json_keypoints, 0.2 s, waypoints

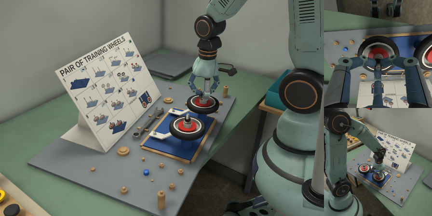R 271 -84 134, 0 -1 -100, 57 82 -1, 12, tips 0 -14 132, 13 7 132, -12 6 132. Base. Camera 35 789 644, 35 -77 -53, -91 -42 0
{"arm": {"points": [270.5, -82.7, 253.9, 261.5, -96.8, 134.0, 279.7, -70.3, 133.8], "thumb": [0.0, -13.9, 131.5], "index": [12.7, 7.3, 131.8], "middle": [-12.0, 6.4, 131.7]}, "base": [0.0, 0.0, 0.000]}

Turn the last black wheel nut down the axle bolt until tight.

{"arm": {"points": [270.5, -82.8, 254.8, 262.4, -88.1, 134.8, 280.0, -78.7, 134.9], "thumb": [0.0, -8.6, 128.5], "index": [4.7, 3.4, 126.5], "middle": [-4.4, 2.4, 126.4]}, "base": [-0.1, 0.4, 0.000]}
